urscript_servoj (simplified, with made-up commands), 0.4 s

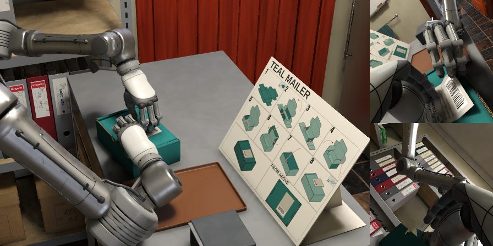R joints 25 45 -69 85 13 50 11, 534 -78 958, 39 83 -40, -13 47 87, 14, tips 16 36 134, 25 65 135, 7 65 135, -11 66 131. L joints 50 20 -53 86 72 -67 -35, 607 -57 946, 0 0 -100, 5 100 0, 26, tips 15 -29 134, 25 -71 135, 6 -71 135, -12 -73 131. Torso joints 875. Base. Camera -217 -1164 1864, 56 62 -55, 74 -67 0
right: servoj([0.4404, 0.7881, -1.2030, 1.4903, 0.2272, 0.8749, 0.2002])
right: rq_move(221)
right: set_thumb([0.016, 0.036, 0.134])
right: set_index([0.025, 0.065, 0.135])
right: set_middle([0.007, 0.065, 0.135])
right: set_ring([-0.011, 0.066, 0.131])
left: servoj([0.8665, 0.3522, -0.9172, 1.5039, 1.2515, -1.1627, -0.6058])
left: rq_move(192)
left: set_thumb([0.015, -0.029, 0.134])
left: set_index([0.025, -0.071, 0.135])
left: set_middle([0.006, -0.071, 0.135])
left: set_ring([-0.012, -0.073, 0.131])
set_torso([0.875])
set_base([0.000, 0.000, 0.0000])

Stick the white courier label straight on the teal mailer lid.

right: servoj([0.4190, 0.8011, -1.1949, 1.5292, 0.2210, 0.8558, 0.1918])
right: rq_move(222)
right: set_thumb([0.016, 0.035, 0.134])
right: set_index([0.025, 0.065, 0.136])
left: servoj([0.8573, 0.3458, -0.9198, 1.4813, 1.2575, -1.1508, -0.6271])
left: rq_move(191)
left: set_thumb([0.015, -0.031, 0.135])
left: set_index([0.025, -0.072, 0.136])
left: set_middle([0.006, -0.073, 0.137])
left: set_ring([-0.012, -0.072, 0.131])
set_base([0.000, 0.000, -0.0001])
